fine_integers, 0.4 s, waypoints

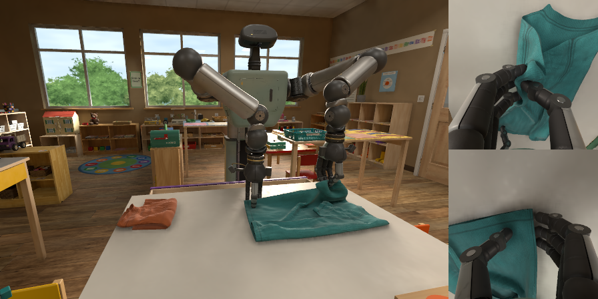R 457 -117 798, 0 -1 -100, -95 30 -1, 34, tips 0 -26 144, 23 26 146, 0 25 146, -23 26 146. L 517 143 876, -1 0 -100, 100 9 0, 0, tips 0 4 143, 23 -2 144, 0 -13 148, -23 -3 144. Base. Camera 1166 -356 1167, -96 18 -23, 18 98 0
45738,-11684,79790,18574,-25260,206,3350,0,-2583,14396,2303,2637,14609,0,2538,14625,-2303,2581,14621,51678,14304,87551,-21163,-23135,12,0,0,447,14269,2303,-247,14434,0,-1310,14761,-2303,-288,14419,0,0,0

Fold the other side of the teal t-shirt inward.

46114,-11822,79527,18559,-25221,150,1309,0,-1360,14107,2303,1790,14441,0,1723,14457,-2303,1823,14486,51693,14292,87537,-21165,-23138,18,22,0,-288,13912,2303,-207,14425,0,-196,14353,-2303,-156,14357,13,1,-1
